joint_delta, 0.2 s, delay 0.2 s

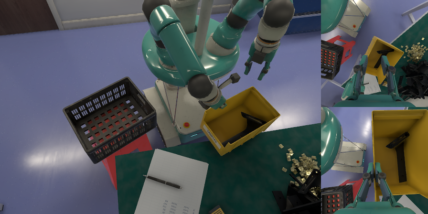R joints 0 25 90 15 71 -103, 485 -138 898, -9 56 -82, 99 14 -1, 2. L joints -41 43 50 -20 103 -17, 473 -33 1018, 1 9 -100, 83 55 6, 36. Torso joints 383. Camera 850 -527 1609, -51 20 -84, 36 93 0

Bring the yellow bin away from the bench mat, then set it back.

R488500508498508473498 L511509556472428213500
